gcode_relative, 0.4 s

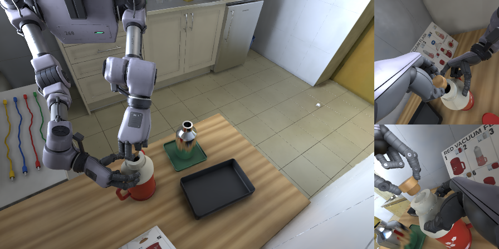R 672 163 183, -29 88 -37, 95 31 0, 76, tips 16 1 124, 24 87 125, 5 96 125, -11 41 61, -27 38 56. L 665 178 276, -1 -3 -100, -94 34 0, 31, tips 15 -24 124, 23 -70 125, 5 -69 125, -12 -43 55, -28 -40 51. Base. Camera 1031 241 776, -65 18 -74, 19 98 7

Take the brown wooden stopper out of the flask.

T1 G91 G1 X-0.2 Y-0.2 Z1.0 A0.0 B0.0 C0.0 S61.0
T1 M100 (thumb) 1.2 -2.1 -0.2
T1 M100 (index) 0.0 1.5 -0.2
T2 G91 G1 X3.6 Y5.7 Z1.3 A-0.2 B0.1 C-0.7 S15.6
T2 M100 (thumb) -0.6 1.4 0.5
